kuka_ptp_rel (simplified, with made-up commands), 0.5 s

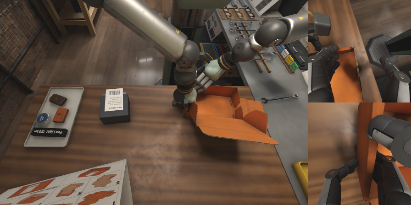R joints 96 30 -121 104 -52 0 78, 494 -100 25, 2 18 -98, 8 98 18, 3, tips 0 -10 142, 23 14 145, 0 11 145, -23 9 145. L joints 83 30 -100 116 -53 2 148, 380 -41 84, -18 -48 -86, -91 41 -4, 100, tips 0 60 145, 23 -58 147, 0 -58 147, -23 -58 147. Torso joints 786. Base. Camera 814 -270 612, -52 4 -86, 6 100 2

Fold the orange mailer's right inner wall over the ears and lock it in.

R: PTP_REL {A1 -0.35, A2 -0.20, A3 -0.05, A4 -0.36, A5 0.18, A6 -0.15, A7 -0.16}
R: GRIP(0.0)
L: GRIP(100.6)
